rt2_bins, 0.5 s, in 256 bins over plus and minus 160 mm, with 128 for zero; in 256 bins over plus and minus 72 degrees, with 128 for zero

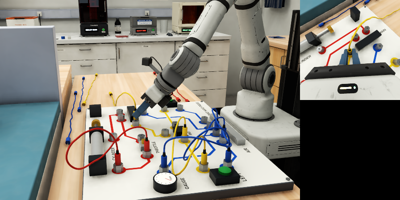R 571 189 66, 56 -33 -76, -51 -86 0, 12. Base. Camera 701 1074 402, -18 -93 -31, -98 19 0

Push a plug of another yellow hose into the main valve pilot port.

0 127 128 117 128 128 128 255 128 128 128
